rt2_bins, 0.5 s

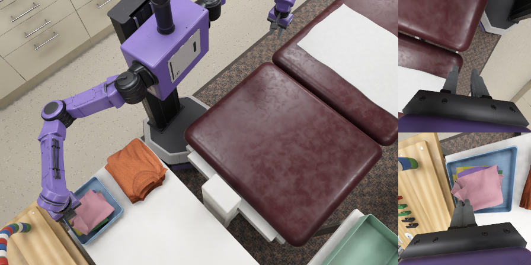R 148 -725 917, -6 -16 -98, 17 97 -17, 4. L 329 407 942, 0 0 -100, -100 0 0, 30. Base. Camera 654 -547 2024, -26 30 -92, 80 60 -4

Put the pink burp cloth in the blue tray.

0 129 132 123 124 130 128 240 128 128 128 128 128 128 172 128 128 128
